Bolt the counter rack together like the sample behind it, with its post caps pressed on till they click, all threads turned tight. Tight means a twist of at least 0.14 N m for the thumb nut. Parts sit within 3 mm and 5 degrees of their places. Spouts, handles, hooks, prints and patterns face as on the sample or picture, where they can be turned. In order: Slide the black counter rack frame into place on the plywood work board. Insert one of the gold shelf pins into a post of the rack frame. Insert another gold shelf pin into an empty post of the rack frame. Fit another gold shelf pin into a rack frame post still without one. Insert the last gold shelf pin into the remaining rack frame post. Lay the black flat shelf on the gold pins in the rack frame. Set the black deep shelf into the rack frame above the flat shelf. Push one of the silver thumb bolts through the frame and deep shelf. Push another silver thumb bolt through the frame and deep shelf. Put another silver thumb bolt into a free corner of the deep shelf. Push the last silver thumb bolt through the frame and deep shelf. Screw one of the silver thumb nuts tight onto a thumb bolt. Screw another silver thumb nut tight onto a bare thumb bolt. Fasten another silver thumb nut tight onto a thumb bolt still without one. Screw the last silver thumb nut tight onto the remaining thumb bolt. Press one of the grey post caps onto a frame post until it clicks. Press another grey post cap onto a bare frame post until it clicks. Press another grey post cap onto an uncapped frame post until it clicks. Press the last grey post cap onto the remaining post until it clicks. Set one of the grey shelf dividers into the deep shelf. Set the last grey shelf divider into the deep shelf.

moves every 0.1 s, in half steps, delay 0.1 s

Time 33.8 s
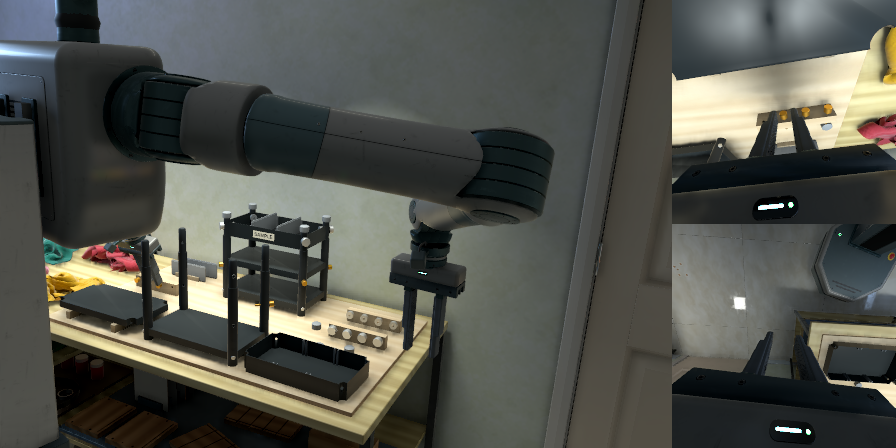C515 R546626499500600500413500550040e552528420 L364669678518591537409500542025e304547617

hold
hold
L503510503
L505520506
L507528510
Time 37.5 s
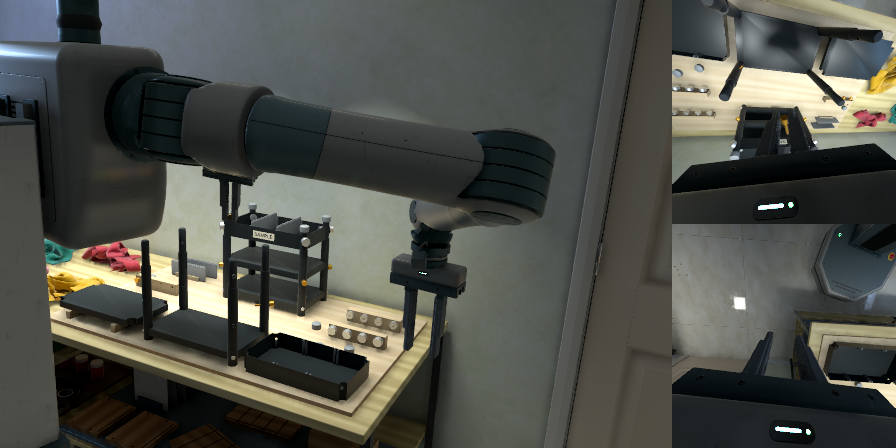C515 R546627499500600500413500550040e551528420 L438600614491594534402486511014e371528633

L579546373498482507500e675488453
L568562372498482507500e662514441
L556574371500482508500e649528433
L542586373500482508500e633548426
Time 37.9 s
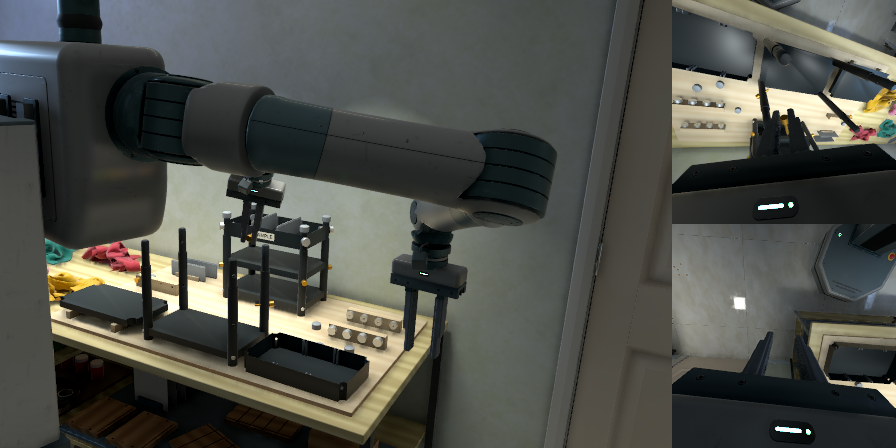C515 R546627499500600500413500550040e551528420 L451608595483593532402481501014e395527627

L532598377500480508500e618568421
L519606383500478508500
L507612389501478510500
L491620398501478510500
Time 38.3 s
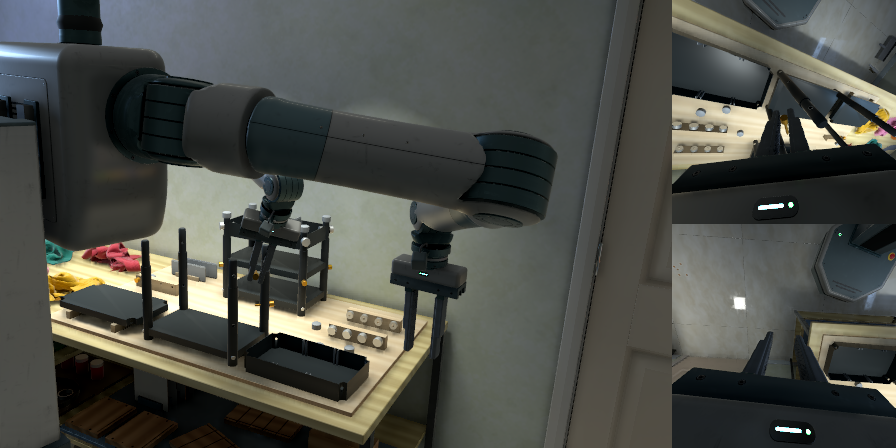C515 R546627499500600500413500550040e551528420 L457626573473592530404475489014e417538614

L478622407502476511500
L467612430504478510500
L461592457504480510500
L462564488504484507500
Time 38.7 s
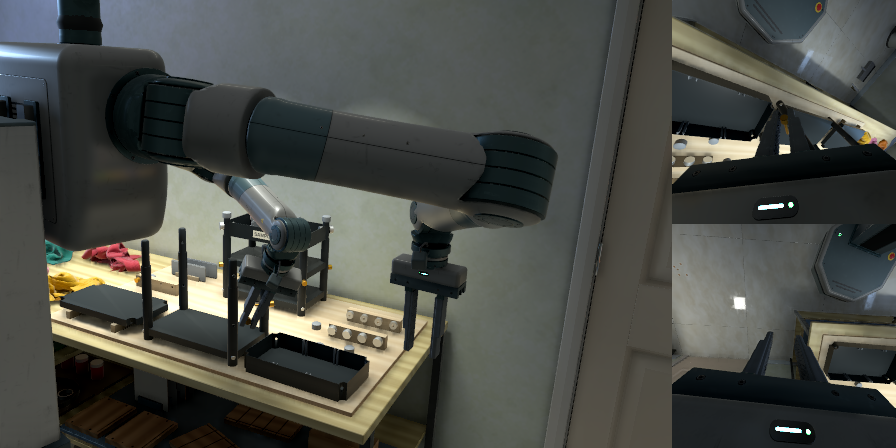C515 R546627499500600500413500550040e551528420 L454647558462589527408468475014e426556601

L468538510501488504500
L479516516500492503500
L490504509
hold
